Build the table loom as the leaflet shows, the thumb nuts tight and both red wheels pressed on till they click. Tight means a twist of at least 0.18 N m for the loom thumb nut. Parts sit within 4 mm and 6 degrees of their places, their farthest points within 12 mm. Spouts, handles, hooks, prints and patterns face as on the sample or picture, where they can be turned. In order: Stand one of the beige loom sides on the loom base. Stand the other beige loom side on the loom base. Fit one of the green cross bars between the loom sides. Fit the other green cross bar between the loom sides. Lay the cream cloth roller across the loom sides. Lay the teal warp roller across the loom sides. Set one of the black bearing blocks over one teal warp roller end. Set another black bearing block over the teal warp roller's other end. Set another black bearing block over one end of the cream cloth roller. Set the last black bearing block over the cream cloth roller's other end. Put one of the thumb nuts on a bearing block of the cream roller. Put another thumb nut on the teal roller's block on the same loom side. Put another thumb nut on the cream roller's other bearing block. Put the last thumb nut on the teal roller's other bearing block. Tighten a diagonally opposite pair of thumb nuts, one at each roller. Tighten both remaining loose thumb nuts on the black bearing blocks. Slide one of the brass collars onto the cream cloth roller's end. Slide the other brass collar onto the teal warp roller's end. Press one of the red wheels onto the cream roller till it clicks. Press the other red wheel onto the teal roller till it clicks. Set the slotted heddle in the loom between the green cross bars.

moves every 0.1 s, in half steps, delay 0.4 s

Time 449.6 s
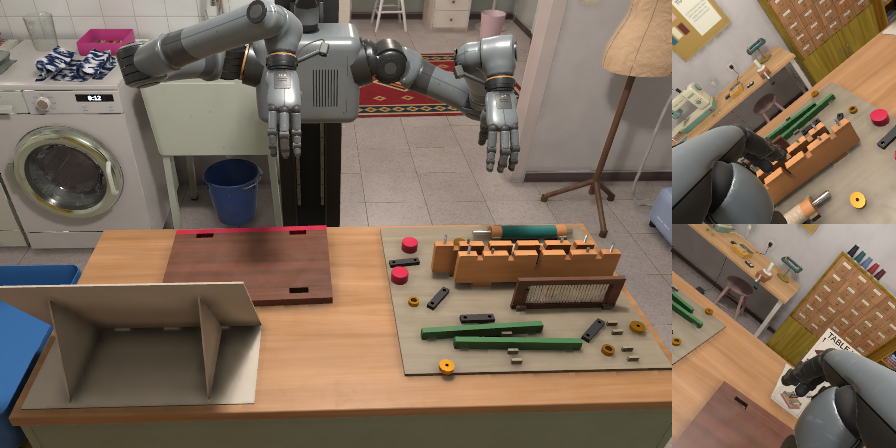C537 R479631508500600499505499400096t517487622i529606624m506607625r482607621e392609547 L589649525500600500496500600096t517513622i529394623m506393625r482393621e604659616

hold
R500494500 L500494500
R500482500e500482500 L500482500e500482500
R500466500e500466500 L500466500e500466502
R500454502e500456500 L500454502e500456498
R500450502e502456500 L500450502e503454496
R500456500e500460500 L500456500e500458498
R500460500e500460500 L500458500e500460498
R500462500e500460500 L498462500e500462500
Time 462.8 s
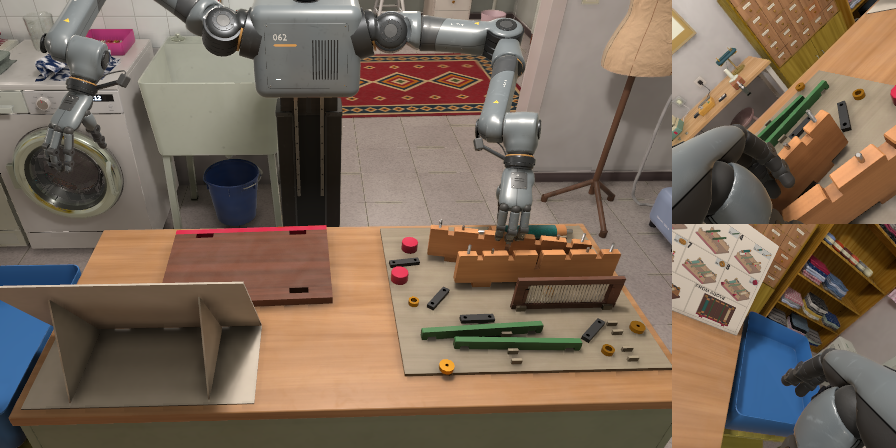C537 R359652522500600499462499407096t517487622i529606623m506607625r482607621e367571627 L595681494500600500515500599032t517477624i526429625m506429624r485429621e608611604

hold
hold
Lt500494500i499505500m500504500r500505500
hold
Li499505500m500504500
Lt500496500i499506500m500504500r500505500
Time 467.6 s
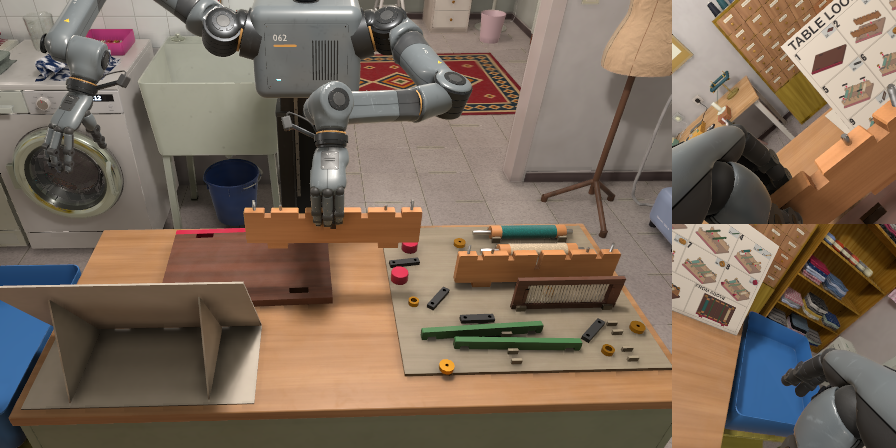C537 R359652522500600499462499407096t517487622i529606623m506607625r482607621e367571627 L492657470501600499499501600010t516468623i525442625m506442625r486442621e566625550

L403550477498496500500
L416558481498496500500
L433564486
L461556491
L485540495
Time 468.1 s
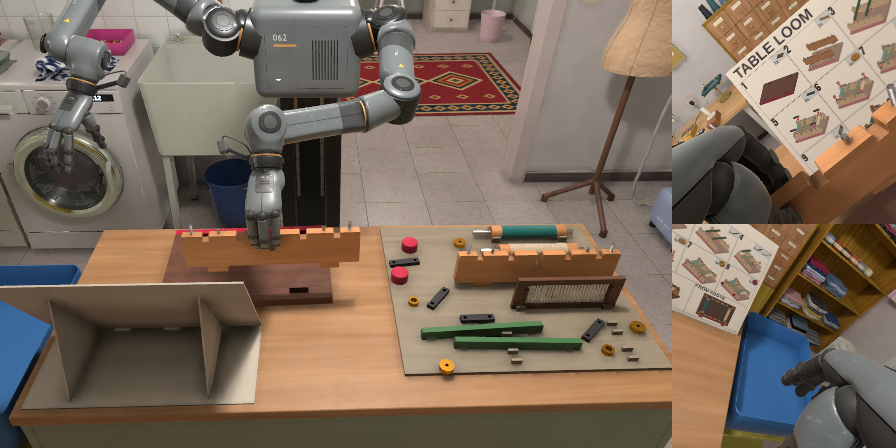C537 R359652522500600499462499407096t517487622i529606623m506607625r482607621e367571627 L463667463501600498495502600010t516468623i525442625m506442624r486442621e537626543

L501522496
L502506498
hold
Lt506463482r500506498
L502498502500498500500
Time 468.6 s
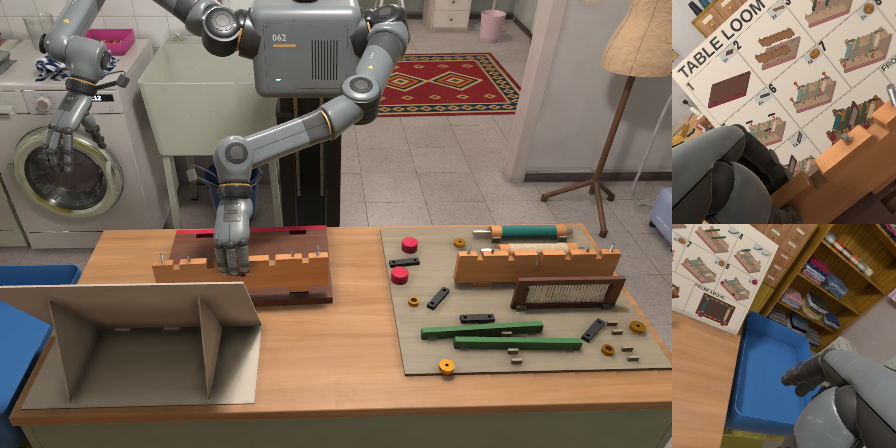C537 R358652522500600499462499407096t517487622i529606623m506607625r482607621e367571627 L449681460501600498494502600010t516468623i525442625m506442624r486442621e515628547

L501500504
L501502508
L500504510
L498504510502502500500
L498502512
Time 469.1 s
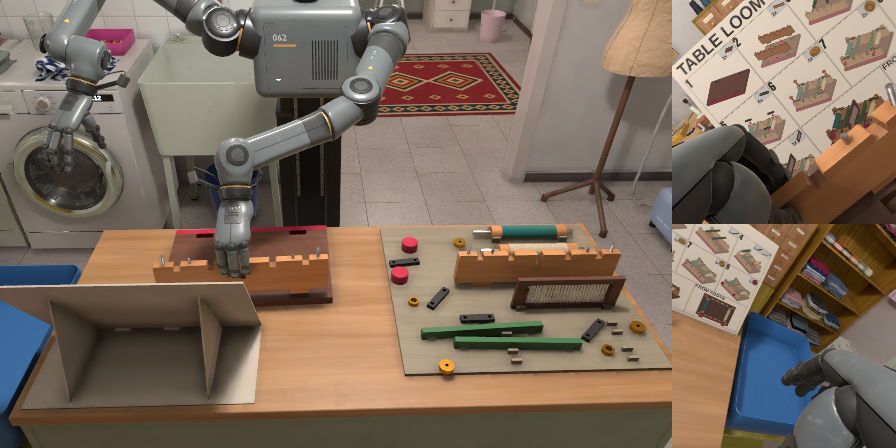C537 R358652522500600499462499407096t517487622i529606623m506607625r482607621e367571627 L450681460501600498493502600010t517468623i525442625m506442624r486442621e515628547

L498502512
L498502510
L501504508
L501504506
L500504502
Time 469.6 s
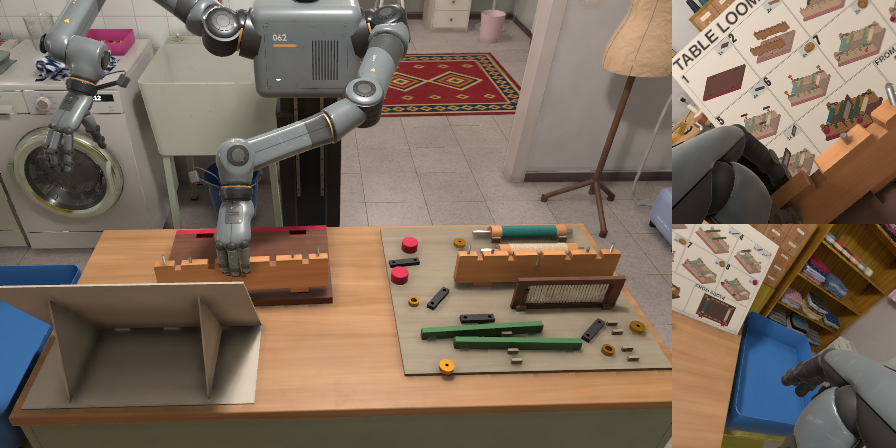C537 R359652522500600499462499407096t517487622i529606623m506607625r482607621e367571627 L449683462501600498494502600010t517468623i525442625m506442624r486442621e517630547

L500504500e498494498
L500506502
L502510502
L502516500
L500520500
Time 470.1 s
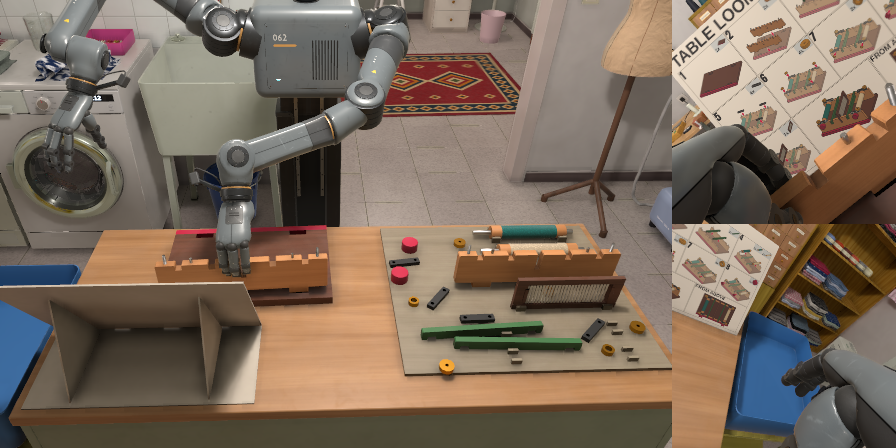C537 R359652522500600499462499407096t517487622i529606623m506607625r482607621e367571627 L449684464501600498494502600010t517468623i525442625m506442624r486442621e518631548

L500524500
L500530500
L500534500
L502538500
L502542498504500499500
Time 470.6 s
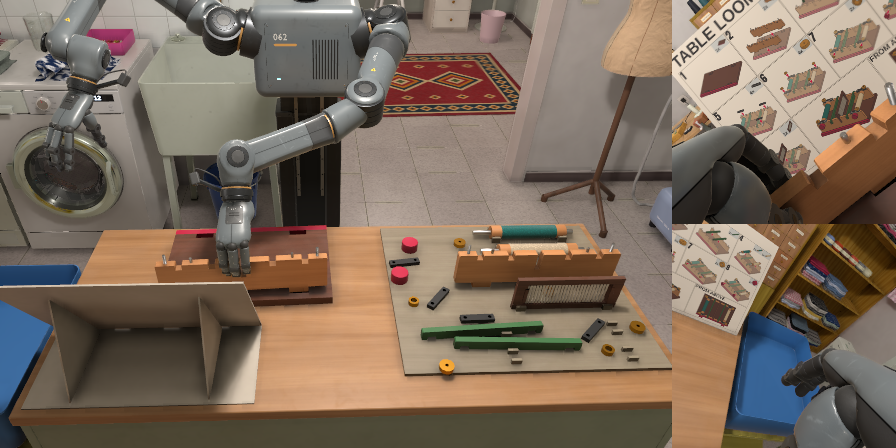C537 R359652522500600499462499407096t517487622i529606623m506607625r482607621e367571627 L449685464501600498494502600010t517468623i525442625m506442624r486442621e518631547

L502548498
L499504494500500500500
hold
hold
L500506502502500500500
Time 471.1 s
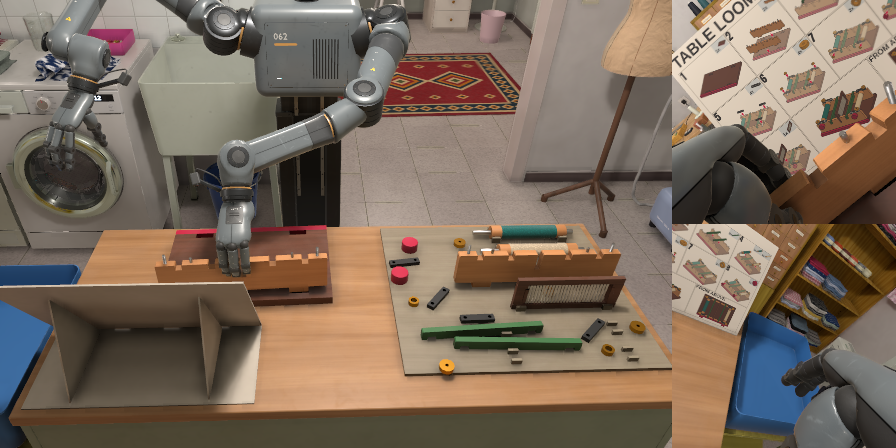C537 R359651523500600499462499407096t517487622i529606623m506607625r482607621e367571627 L449685464501600497494503600010t517468623i525442624m506442624r486443621e517631548

hold
hold
L498508498
L498510500
L498514502
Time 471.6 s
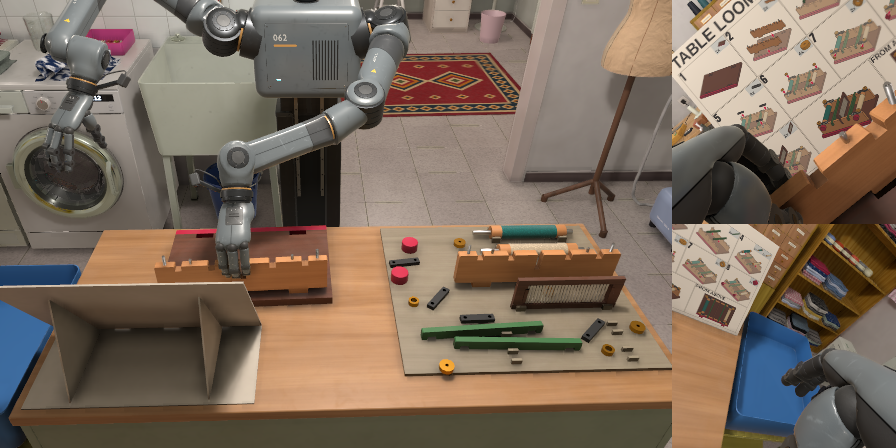C537 R359652522500600499462499407096t517487622i529606623m506607625r482607621e367571627 L449685463500600497494503600010t517468623i525442625m506442624r486442621e518631547

L500518500
L500522500
L500524500
L500528498
L500532498
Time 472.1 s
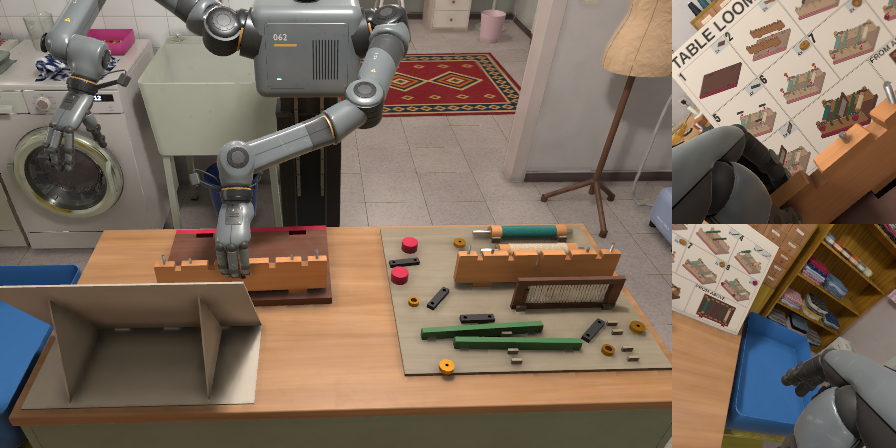C537 R359652522500600499462499407096t517487622i529606623m506607625r482607621e367571627 L449685463500600497494503600010t517468623i525442625m506442624r486442621e517631548

hold
L498532498
hold
hold
hold
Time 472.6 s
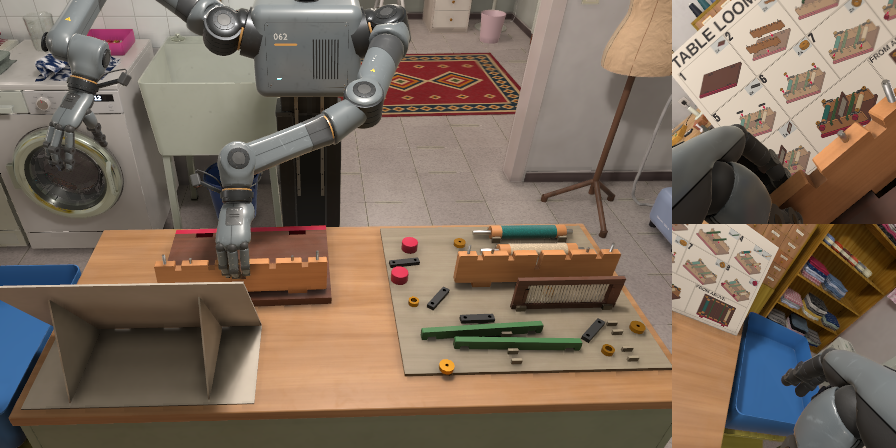C537 R359651523500600499462499407096t517487622i529606623m506607625r482607621e367571627 L449685463500600496495504600010t517468623i525442624m506442624r486442621e517631548

hold
L500530498
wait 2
L500530498
L500534498
L500536498
L502538498
L502542498
L501544496
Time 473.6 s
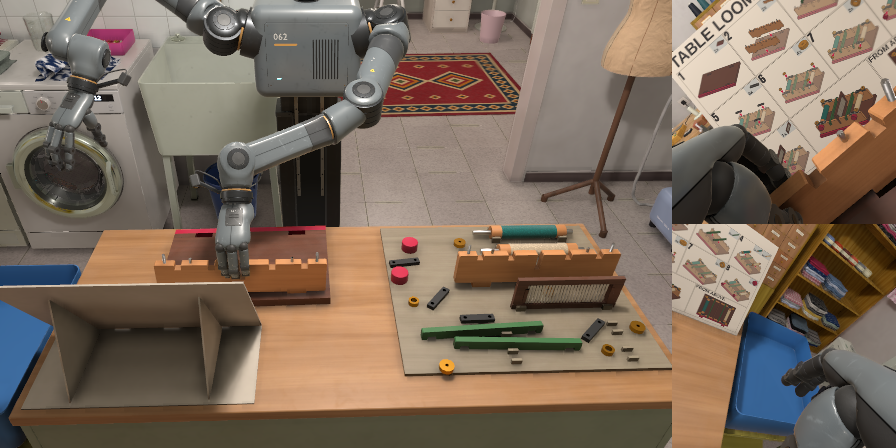C537 R359651523500600499462499407096t517487622i529606623m506607625r482607621e367571627 L449685463500600496495504600010t517468623i524442624m506442624r486442621e517631548

L501546496
L503550496
L503550496
L503550496
hold
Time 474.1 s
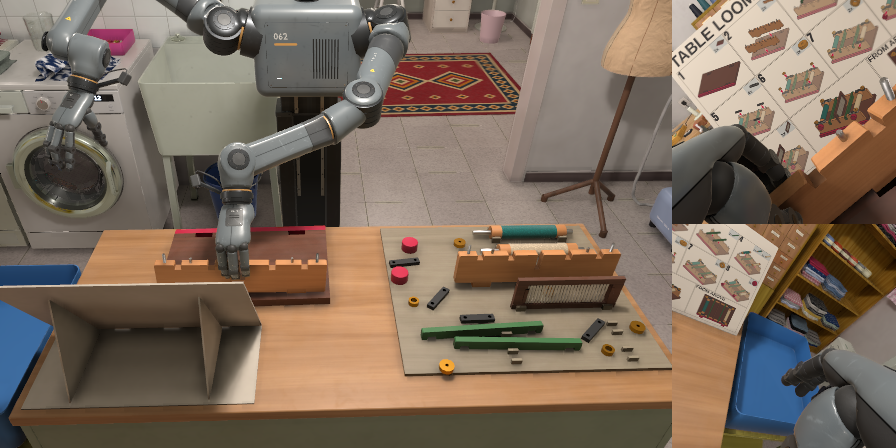C537 R359651523500600499462499407096t517487622i529606623m506607625r482607621e367571627 L449686463500600496495504600010t517468623i524442624m506442624r486442621e516632548

hold
hold
hold
hold
hold
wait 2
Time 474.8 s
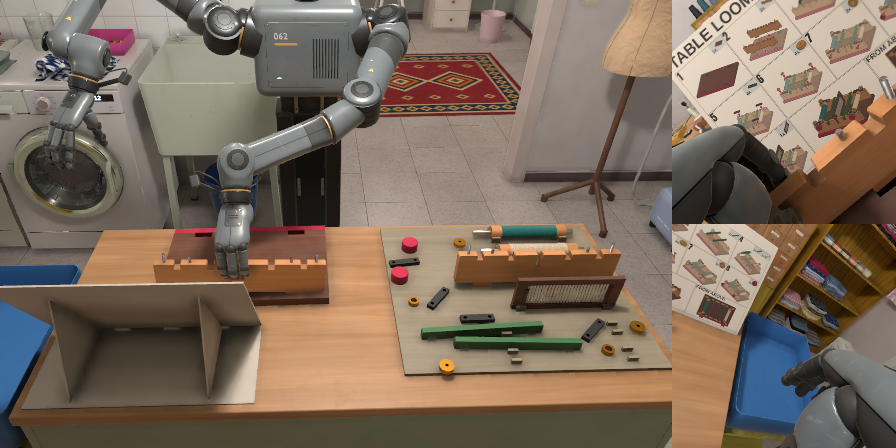C537 R359651523500600499462499407096t517487622i529606623m506607625r482607621e367571627 L448686464500600495495505600010t517469623i524442624m506442624r486443621e516632548

hold
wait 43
L507536495
L507522495
L505510495
L505496495
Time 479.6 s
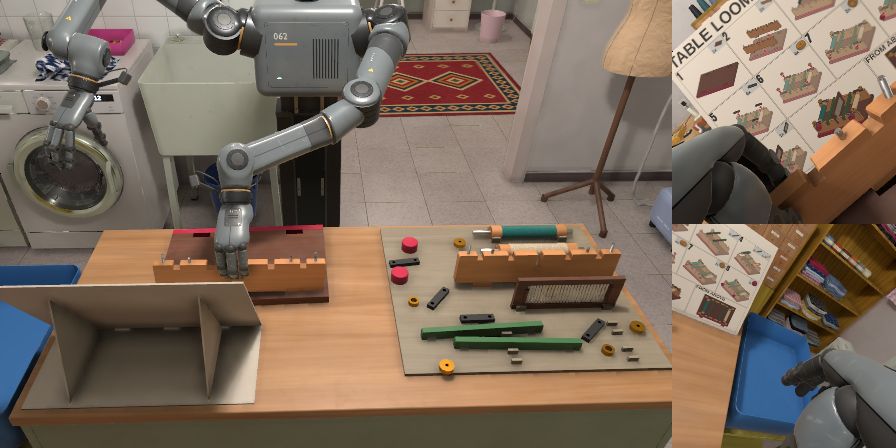C537 R359651523500600499462499407096t517487622i529606623m506607625r482607621e367571627 L448686464500600495495505600010t517469623i524442624m506442624r487443620e516632548

L504484490
L503476484
L502474478e484472497
L503476474e480470497
L501482480e486482500
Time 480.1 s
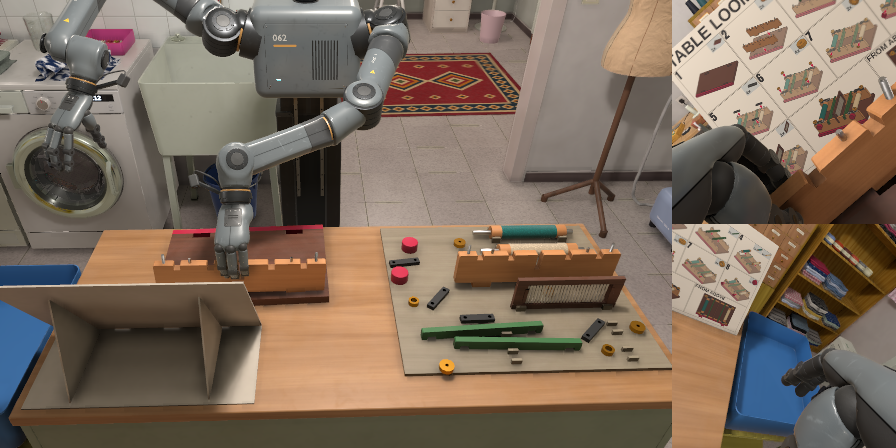C537 R358652522500600499462499407096t517487622i529606623m506607625r482607621e367571627 L448686463500600498495502600010t517469623i524442624m506442624r487443621e517632548

Le494492501
hold
hold
hold
hold
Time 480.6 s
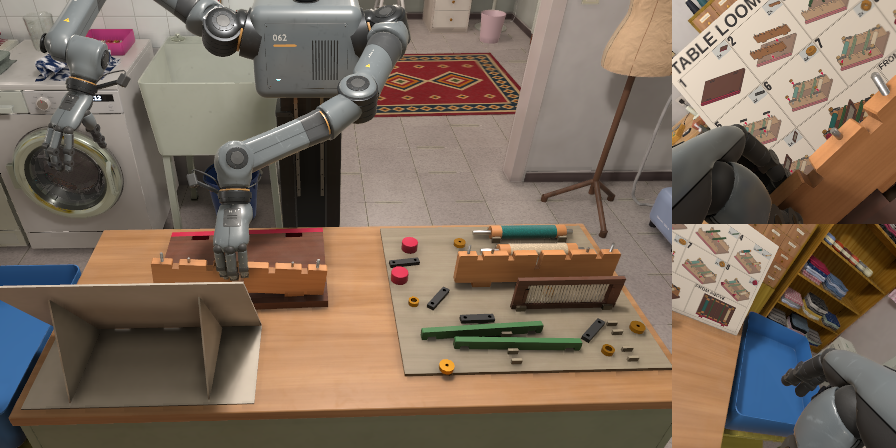C537 R358652522500600499462499407096t517487622i529606623m506607625r482607621e367571627 L449682459500600498494502600010t517469623i524442625m506442625r486442621e514627548

hold
hold
hold
hold
hold
hold
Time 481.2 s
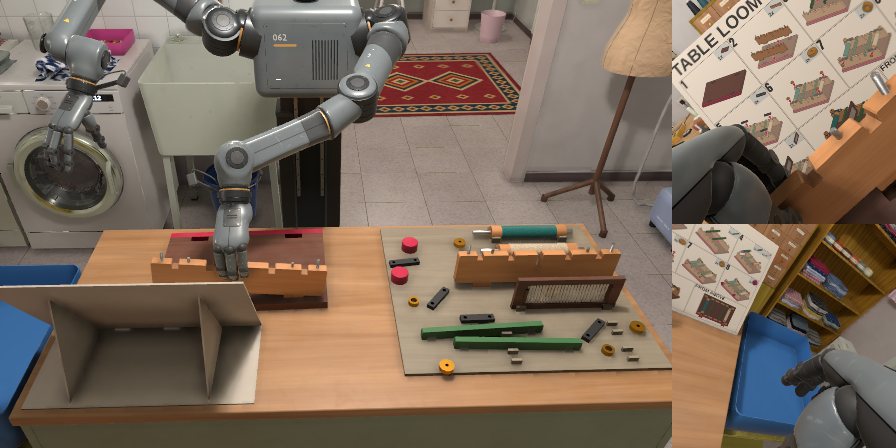C537 R359652522500600499462499407096t517487622i529606623m506607625r482607621e367571627 L449682458500600498494502600010t517469623i524442625m506442625r486442621e514627548

L495496503497500493500
L493496507494500489500e486490502
L488498508494502487500e481488505
L486498510495502485500e476486508
L486498510494500487500e476488508
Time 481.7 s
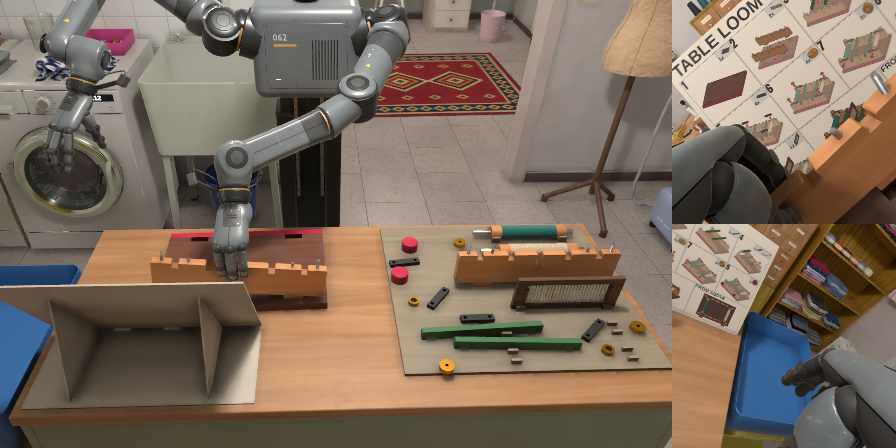C537 R359652522500600499462499407096t517487622i529606623m506607625r482607621e367571627 L449682458500600497494503600010t517469623i524442625m506442625r486442621e514627547

L488496508494500489500e479492506
R500500502 Le489494504
hold
L497494504
hold
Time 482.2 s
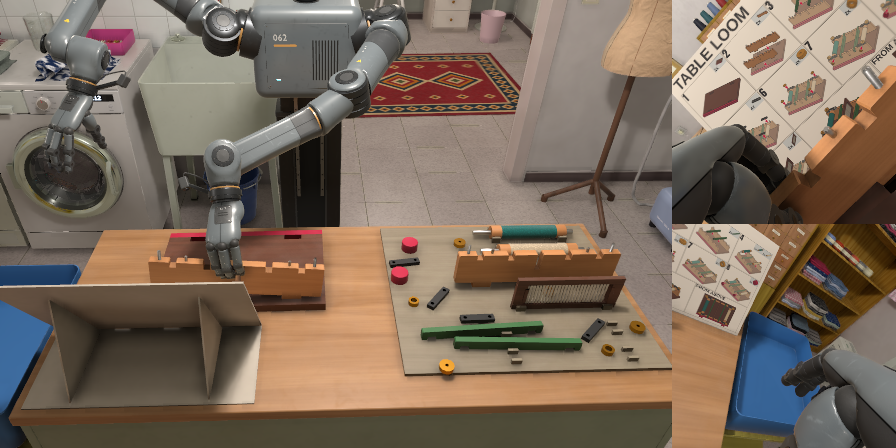C537 R359652521500600500462499407096t517487622i529606623m506607625r482607621e367571627 L447682460512599492496509600010t516469623i524442624m506442625r486442621e509625549

L497496504501500496500
L495496503501500492500
L493496503502502488500
L493494503502502488500
L495494505502500490500t506462482i498521490m500513493r501507497
hold
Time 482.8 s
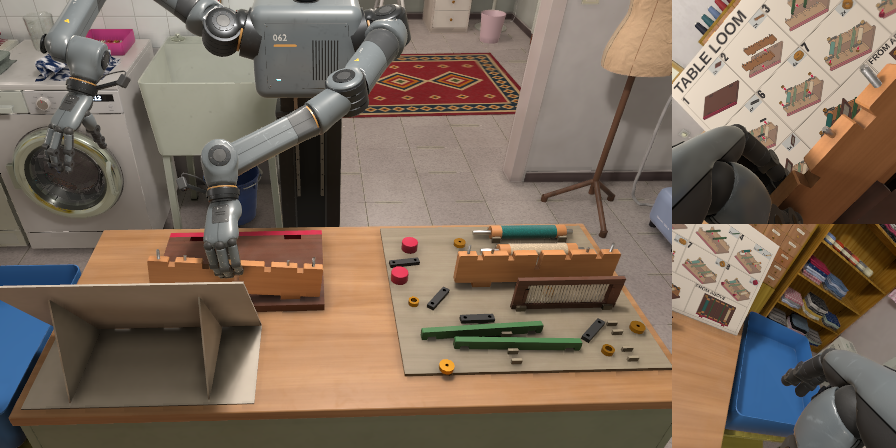C537 R359652521500600499462499407096t517487622i529606623m506607625r482607621e367571627 L446682460513599491496509599010t516469623i524442624m506442625r486442621e507624549

hold
hold
L500494502
hold
hold
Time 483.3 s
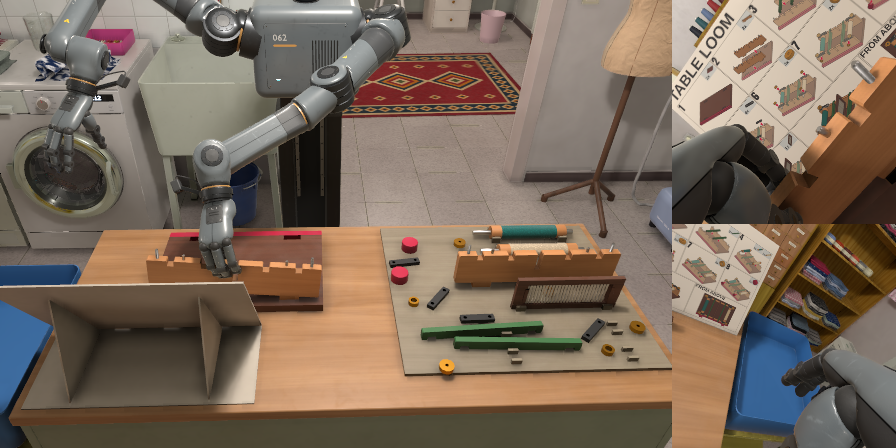C537 R359652521500600499462499407096t517487622i529606623m506607625r482607621e367571627 L445682460520598492498508600010t516469623i524442624m506442625r486442621e499624553

hold
hold
L501494504
L503494509 B502500500
L502496514 B505500500
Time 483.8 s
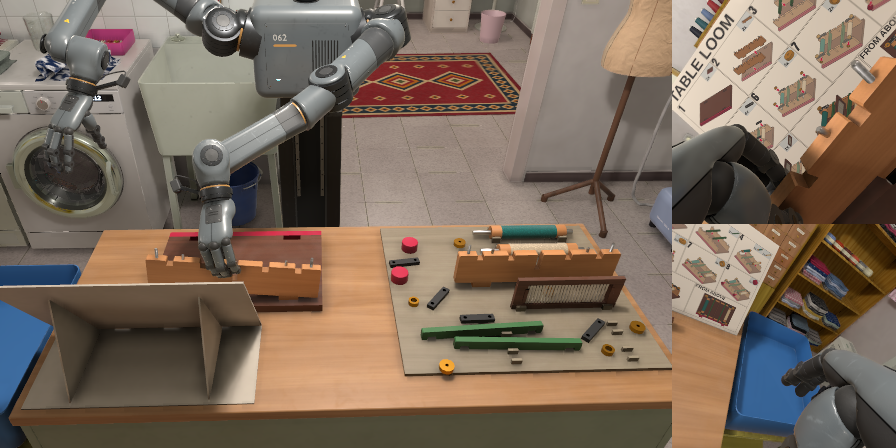C537 R359652521500600499462499407096t517487622i529606623m506607625r482607621e367571627 L445682460520598492498508600010t516469623i524442624m506442625r486442621e498624554

L501498516 B508500500
L499498518e527490486 B510500501
R500500498 L500496522e529490485 B511500501
L501496527 B512500501
L501496531 B514500500
R501498504 L501496531 B515500500
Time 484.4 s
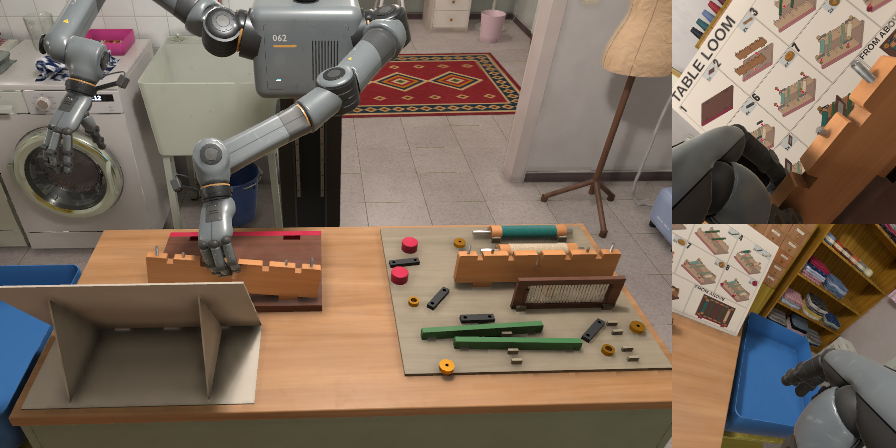C537 R359652520500600499462499407096t517487622i529606623m506607625r482607621e367571625 L445682461520598492498509600010t516469623i524443624m506442625r486442621e503624549

L501498531 B515500500
L501498531 B515500500
L499498530 B515500501
L499496528 B514500501
L501496527 B512500500
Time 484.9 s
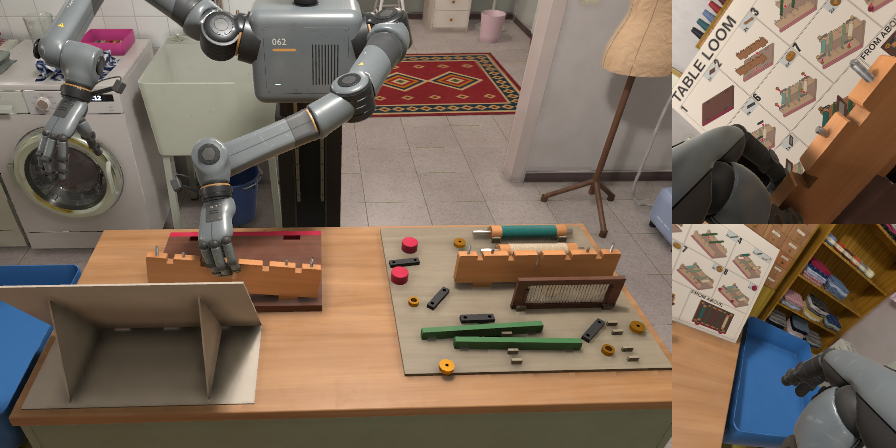C537 R359652512500600499462499407096t517487622i529606623m506607625r482607621e367571618 L445682460520598492498509600010t517469623i524443624m506442625r486442621e512623538

L502496523 B510500500
L501498518 B509500500
L501498516 B507500500
B504500500
L501498504
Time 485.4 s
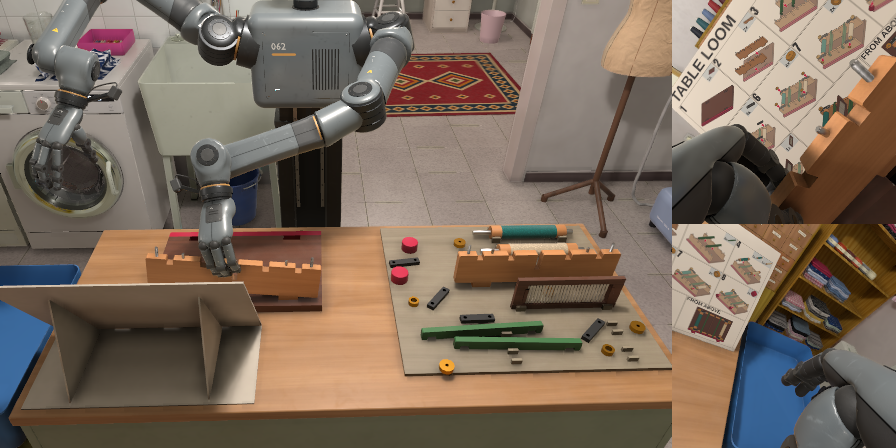C537 R359652504500600500462500407096t517487622i529606623m506607625r482607621e367571610 L445682460520598492498508600010t517469623i524443624m506442625r486442621e517624529

Lt507462482i498520492
hold
hold
hold
L500498500500500502500
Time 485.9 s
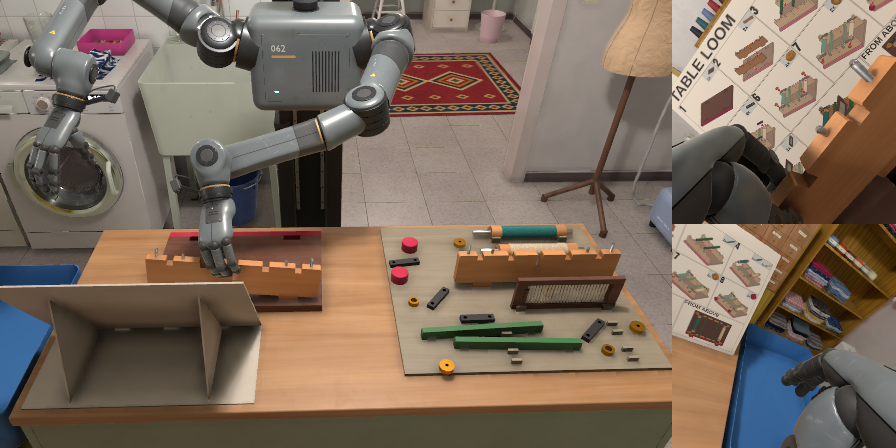C537 R360652501500600500462499407096t517487622i529606623m506607625r482607621e368571607 L445682460520598493498508600010t517469623i524443624m506442625r486442621e518624526

hold
L502498500502500502500
L502498500502500502500
L500500500502500502500
L500500502502500502500
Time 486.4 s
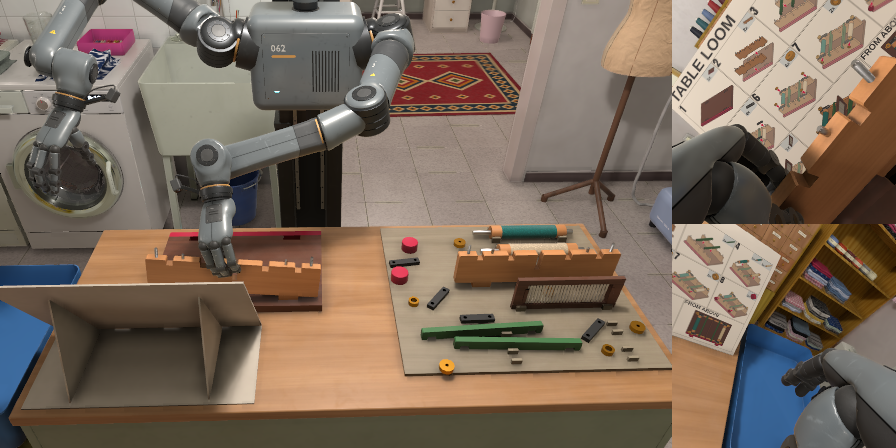C537 R360652502500600499462499407096t517487622i529606623m506607625r482607621e368571607 L445682460519598492498508600010t517469623i524442625m506442625r486443621e519625526

L500500502502498502500
L500500502501498504500
hold
L500498500502500502500
L500498500501500504500
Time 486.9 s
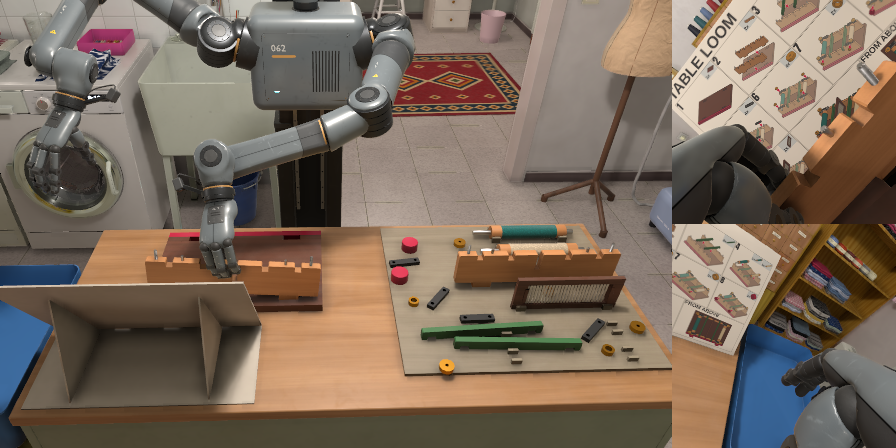C537 R360652502500600499462499407096t517487622i529606623m506607625r482607621e368571607 L445683460516598493499507600010t517469623i524442625m506442624r487443621e520625525

L500500500t505462482i498520490m500513493r500504498
L500500502501498504500
L500500502501498504500
L500500500501500504500
L500500500501500504500r500503499
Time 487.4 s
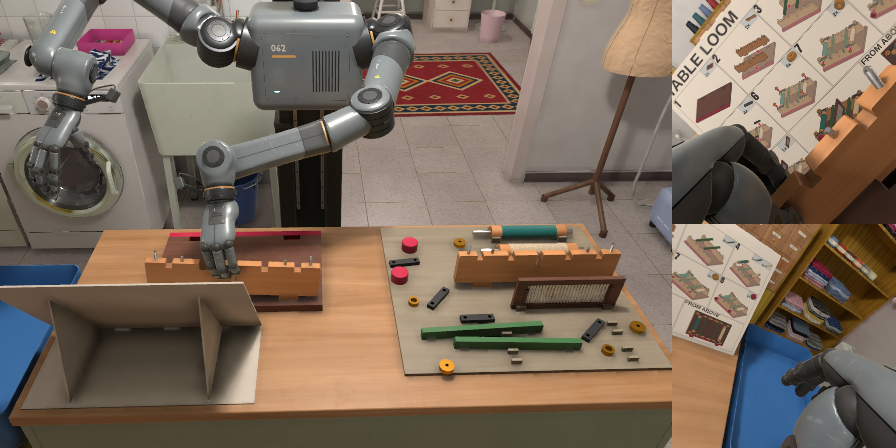C537 R360652502500600499462499407096t517487622i529606623m506607625r482607621e368571607 L445683460513599494498506600010t517469623i524442625m506443624r487443620e522626525

L500500500501500504500
L500500500501500504500
L500500500501500504500
L500500502501500504500
L500500502501500504500
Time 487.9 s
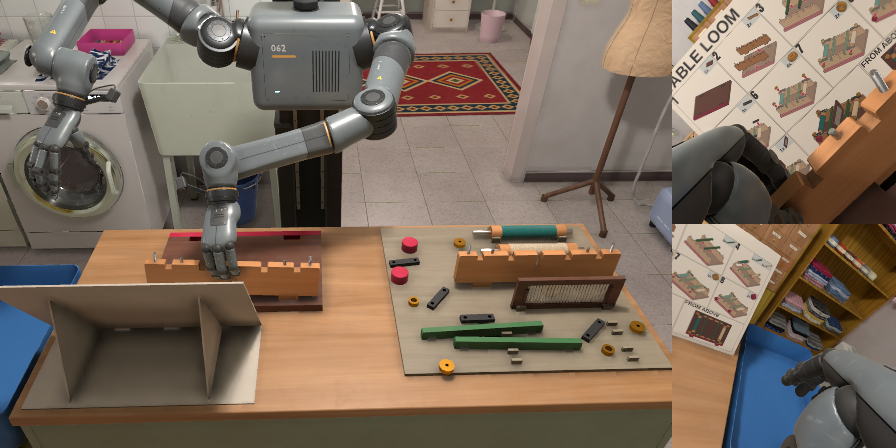C537 R360652502500600499462499407096t517487622i529606623m506607625r482607621e368571607 L445683460509599495498505600010t517469623i524443624m506443624r487443620e523626525

L500500500501500504500
L500500500499500506500
hold
L500500500501500504500
L500500500503500505500
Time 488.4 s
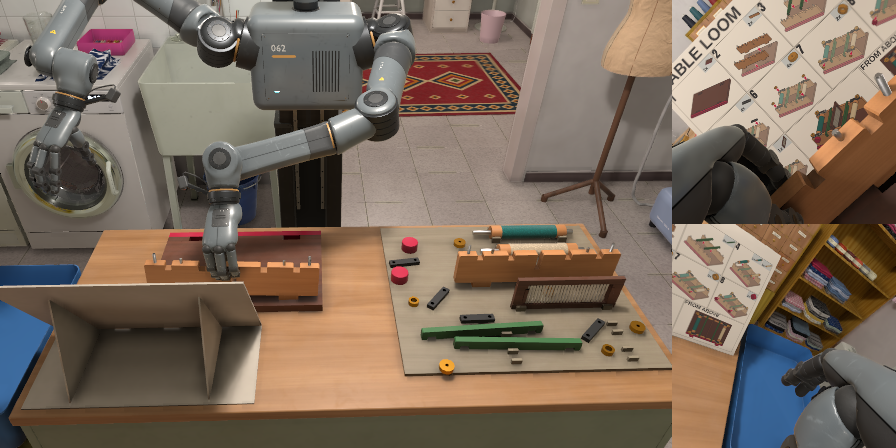C537 R360652502500600499462499407096t517487622i529606623m506607625r482607621e368571607 L445684460506600496498504600010t517469623i524443624m506443624r487443620e524627525

L500502500501500504500
L500502500501498504500
L500500502501498504500
hold
L500500500500500502500
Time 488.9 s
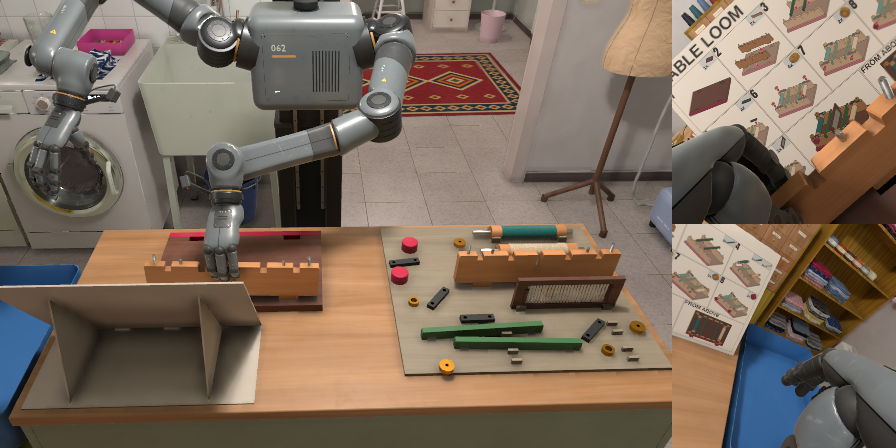C537 R360652502500600499462499407096t517487622i529606623m506607625r482607621e368571607 L445684460503600496499504600010t517469623i524443625m506443623r487443620e526628525

hold
hold
L500500502500502502500
hold
L500500502500502502500
L500500502
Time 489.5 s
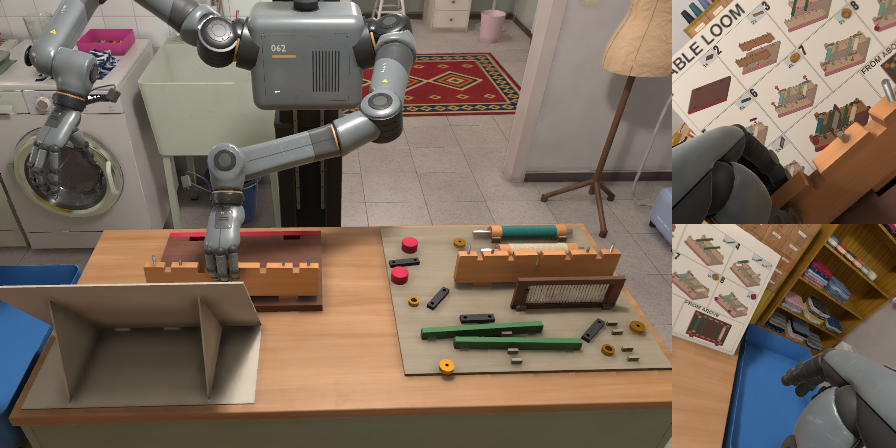C537 R360652502500600499462499407096t517487622i529606623m506607625r482607621e368571607 L445684460501600496498504600010t517469623i524443625m506443623r487443620e526628525

L500502502m500512494r500502500
hold
L502502500
L502504500
L502506500
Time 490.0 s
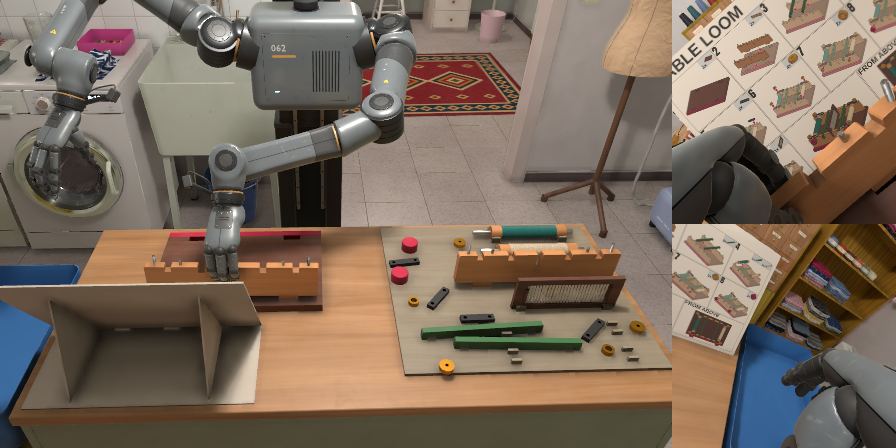C537 R360652502500600499462499407096t517487622i529606623m506607625r482607621e368571607 L444685460501600496500504600010t517469623i524442625m506443623r487443620e527628525

L502506500
L502506500
L502508500
L502506500502500500500
hold
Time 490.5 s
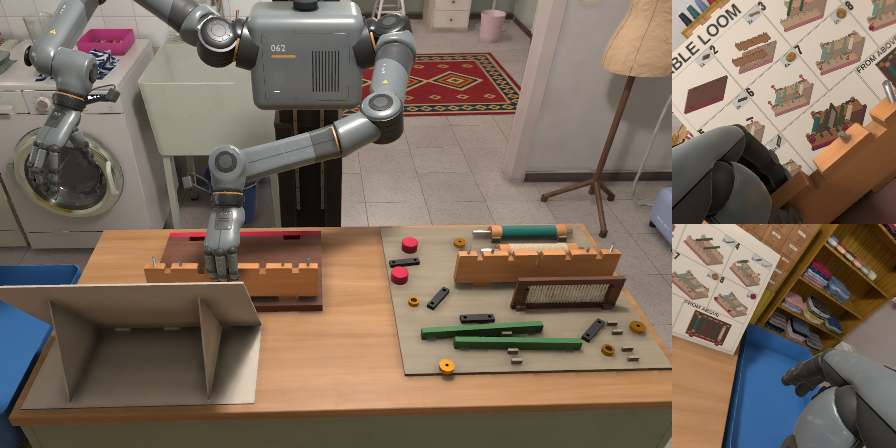C537 R359652502500600499462499407096t517487622i529606623m506607625r482607621e368571607 L444685460501600496500504600010t517469623i524442625m506443623r487443620e527629525

hold
L502506498
L502508498
L502512500502500500500
L502514500502500498500
L502514498
L502514498502500498500
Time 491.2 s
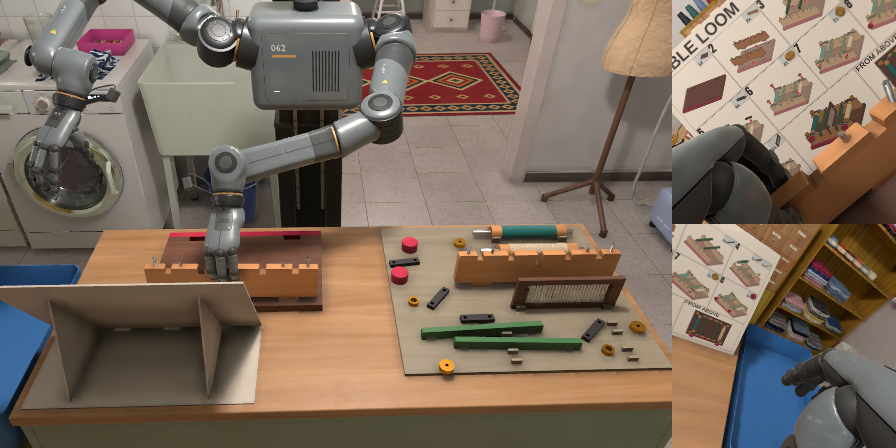C537 R360652502500600499462499407096t517487622i529606623m506607625r482607621e368571607 L444686460501600497500503600010t517469623i524442625m506443623r486443620e527629525

L504516499
L504514501
L504514501
L504518501
L504520499
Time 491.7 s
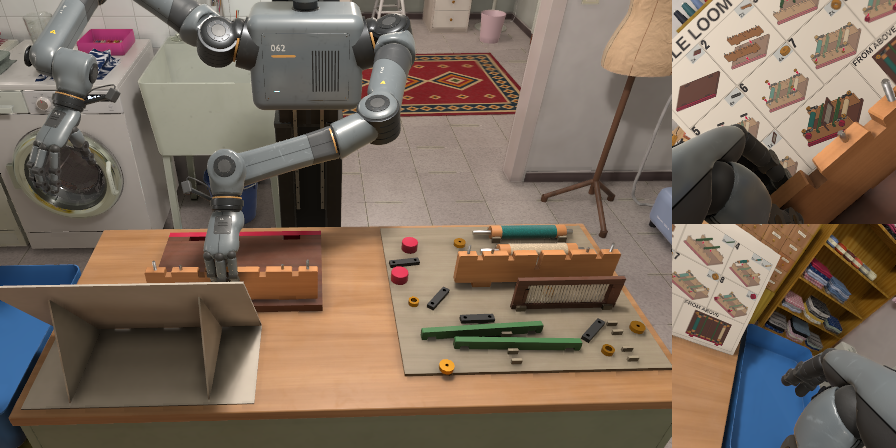C537 R359652502500600499462499407096t517487622i529606623m506607625r482607621e368571607 L444688460503600498501502600010t517469623i524442625m506443623r487443620e525629526

Li498521490m500511495r500503499
L504520501
hold
Lm500510497r500504499
Lt503470488i499517493m500508497r500503499
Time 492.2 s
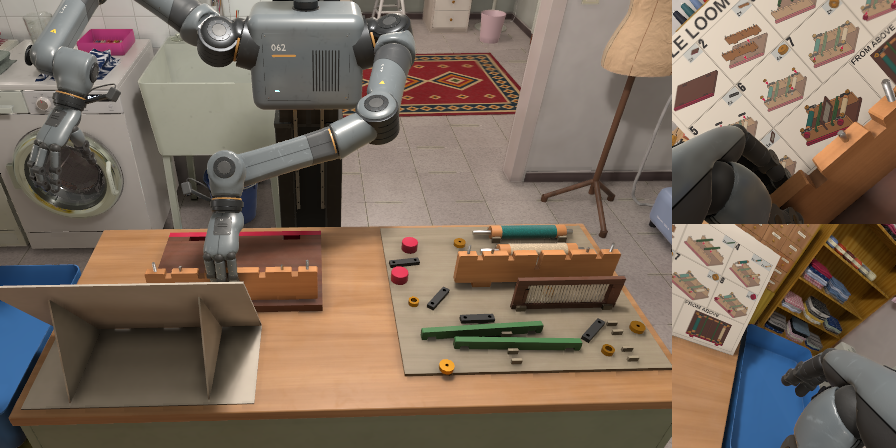C537 R360652502500600499462499407096t517487622i529606623m506607625r482607621e368571607 L444688460503600497501503600010t517469623i524442625m506443623r487443620e524630526

L504514501t501489497i500506498m500503499r500501500
L504506501t500501500i500499500m500500499r500499500
L504504499t500501500i500499500m500499500
L504502499500500500500t500502500i500499500m500499500r500498500
L502498500t500502500i500498500m500498500r500497500e502494498
L502492500t500504500i501493500m500494500r499493500e503490496
L502472500t500508500i501488500m500487501r499490500e507486495
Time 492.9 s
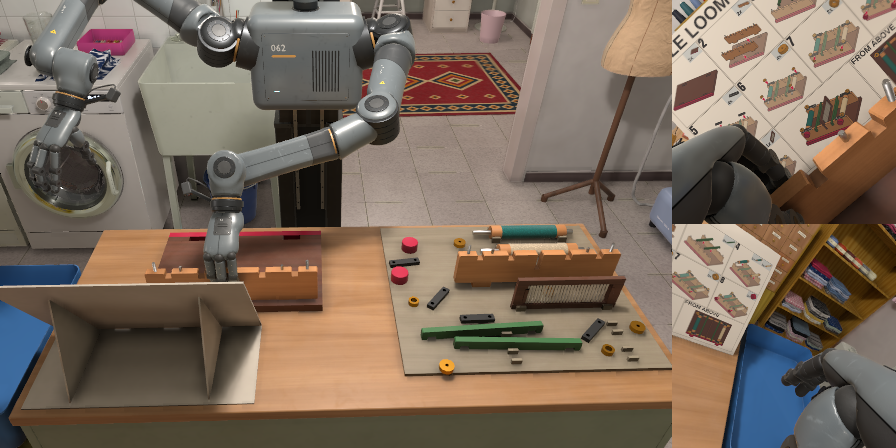C537 R360652502500600499462499407096t517487622i529606623m506607625r482607621e368571607 L444688460503600498501502600013t517471624i525441625m506441623r486442621e525630526

L504454501t500506500i501490500m500490501r499490500e510478492
L518448503t500503500i500495500
L542450505
L574456507
L602462510t500499500
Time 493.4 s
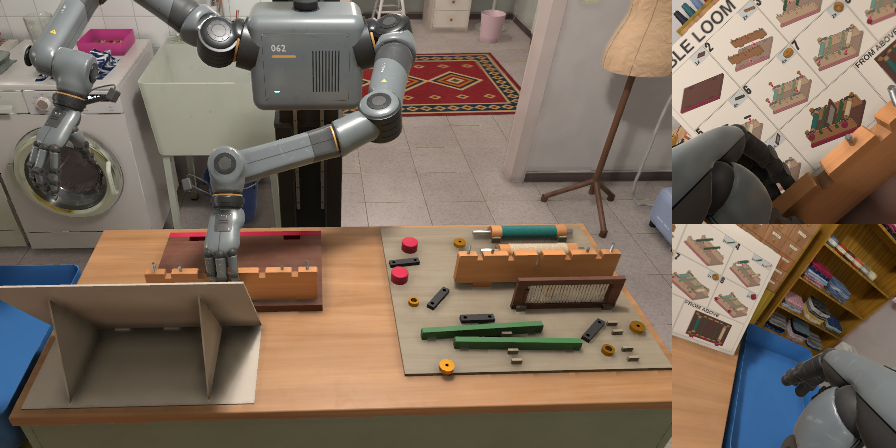C537 R360652502500600499462499407096t517487622i529606623m506607625r482607621e368571607 L445685460503600498501502600028t517477624i525432625m506432624r486434621e526628525

L616470510502498500500e614490510
L620478513e614488520
L620482513e610490530
L620486513502500500500e603488537
L620488511502498500500e601486546
